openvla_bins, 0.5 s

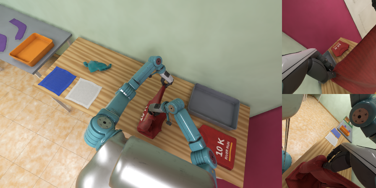R 85 129 918, 3 48 88, -90 -36 23, 0, tips 16 42 124, 21 59 124, 2 52 126. L 182 -61 1020, 3 48 87, -90 -36 23, 0, tips 16 -31 124, 21 -47 125, 4 -44 124. Base. Camera 1296, 8 -44 -90

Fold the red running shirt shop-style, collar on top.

128 128 128 128 128 128 0 128 128 128 128 128 128 128 128 128 128 128 128 128 128 128 0 128 128 128 128 128 128 128 128 128 121 149 128
